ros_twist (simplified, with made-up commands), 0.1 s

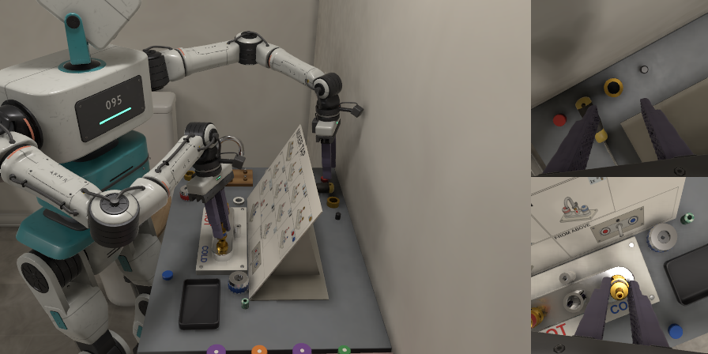R 383 69 101, 19 0 -98, 1 -100 0, 24. L 527 439 132, 12 2 -99, 18 -98 0, 58. Base. Camera 894 -699 840, -38 75 -53, 88 47 3

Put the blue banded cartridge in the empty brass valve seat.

right_twist: {linear: {x: 0.000, y: 0.000, z: 0.000}, angular: {x: 0.00, y: 0.00, z: 0.00}}
right_gripper: {position: 0.018}
left_twist: {linear: {x: 0.048, y: 0.037, z: -0.190}, angular: {x: 0.01, y: -0.02, z: 0.20}}
left_gripper: {position: 0.058}
cmd_vel: {linear: {x: 0.000, y: 0.000}, angular: {z: 0.00}}
